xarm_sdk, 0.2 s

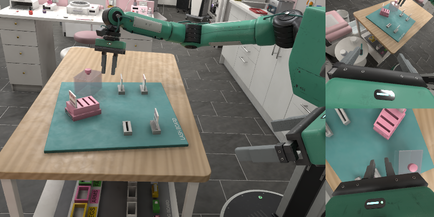R 679 -544 133, 19 27 -94, 82 -58 -1, 28. L 657 200 313, 20 -78 -59, -96 -28 5, 110. Camera 1009 443 573, -45 -74 -50, -88 47 10
right.set_servo_cartesian([678.6, -544.4, 133.0, -179.7, -19.2, 54.5])
right.set_gripper_position(214)
left.set_servo_cartesian([656.7, 199.6, 313.0, 175.4, -53.5, -70.1])
left.set_gripper_position(850)

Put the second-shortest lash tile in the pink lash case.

right.set_servo_cartesian([635.1, -568.8, 128.6, -179.5, -21.0, 66.4])
left.set_servo_cartesian([656.6, 199.3, 313.0, 175.4, -53.5, -70.1])
